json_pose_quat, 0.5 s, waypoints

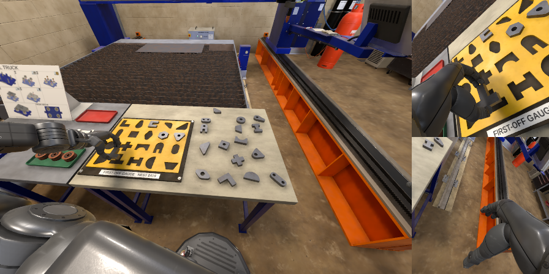R 331 -399 1063, 0 0 -100, 100 0 0, 96, tips 15 -12 123, 21 106 124, 4 106 125, -13 107 122, -28 104 102. L 279 528 928, 0 0 -100, -97 -26 0, 47, tips 15 -15 124, 24 -77 125, 7 -77 125, -10 -42 56, -22 -42 51. Base. Head 20 45. Camera 82 29 1391, 64 24 -73, 34 -94 -1
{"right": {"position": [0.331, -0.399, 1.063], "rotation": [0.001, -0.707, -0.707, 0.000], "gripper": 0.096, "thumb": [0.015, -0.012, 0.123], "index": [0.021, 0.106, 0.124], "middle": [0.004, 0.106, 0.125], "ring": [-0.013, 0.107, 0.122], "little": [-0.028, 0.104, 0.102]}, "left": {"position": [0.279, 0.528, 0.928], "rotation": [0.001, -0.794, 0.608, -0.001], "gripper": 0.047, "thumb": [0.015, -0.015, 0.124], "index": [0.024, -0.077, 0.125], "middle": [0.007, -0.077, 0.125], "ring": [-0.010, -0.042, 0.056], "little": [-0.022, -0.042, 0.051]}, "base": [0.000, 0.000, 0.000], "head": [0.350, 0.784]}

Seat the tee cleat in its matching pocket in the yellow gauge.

{"right": {"position": [0.331, -0.400, 1.063]}, "left": {"position": [0.276, 0.529, 0.902], "rotation": [0.001, -0.794, 0.608, 0.000], "gripper": 0.033, "thumb": [0.016, -0.031, 0.122], "index": [0.023, -0.069, 0.124], "middle": [0.006, -0.069, 0.123], "ring": [-0.011, -0.042, 0.056]}}
